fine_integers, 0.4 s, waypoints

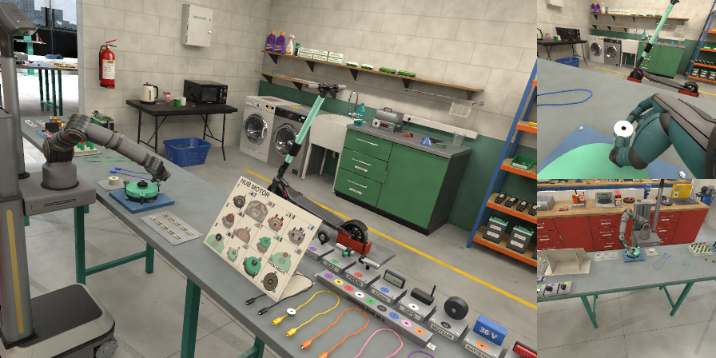R 424 -196 80, -1 63 -78, 100 2 0, 12, tips 14 21 91, 15 55 92, 6 37 53. Base. Camera -474 -1664 773, 71 62 -34, 69 -71 15
42387,-19551,8034,-18098,-18500,-6408,1207,1441,2148,9101,1459,5491,9183,561,3739,5334,0,0,0

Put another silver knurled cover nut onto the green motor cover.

42374,-19497,6993,-18109,-18508,-6395,0,1445,2838,8804,1643,4601,8772,562,3741,5325,-12,-14,0
